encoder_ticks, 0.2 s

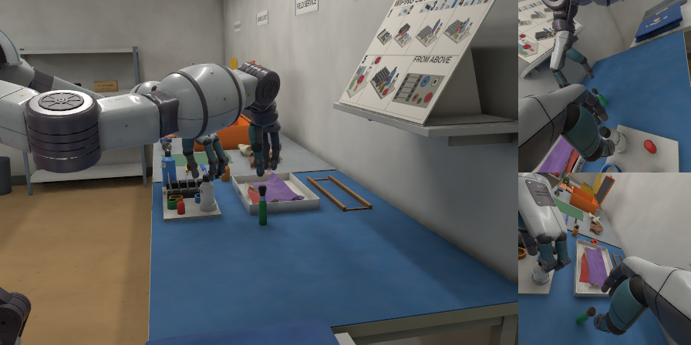R joints 103 29 -69 75 89 -65 -28, 873 -28 164, 0 1 -100, 39 92 1, 49, tips 21 23 153, 30 93 155, 6 93 154. L joints 82 45 -57 115 52 -68 23, 710 78 123, 6 -1 -100, -79 62 -5, 44, tips 21 -26 153, 30 -90 154, 6 -90 154. Torso joints 419. Base. Camera 765 -1241 455, 7 97 -25, 100 -8 -2
3215,2374,1265,2896,3065,1309,1731,49,21,23,153,30,93,155,6,93,154,2984,2556,1394,3361,2639,1270,2311,44,21,-26,153,30,-90,154,6,-90,154,419,0,0,2048

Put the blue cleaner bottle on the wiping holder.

3215,2374,1265,2896,3065,1310,1731,49,21,23,153,30,92,155,6,93,154,3000,2556,1403,3367,2656,1252,2312,44,21,-25,153,30,-90,154,6,-90,155,419,0,0,2048
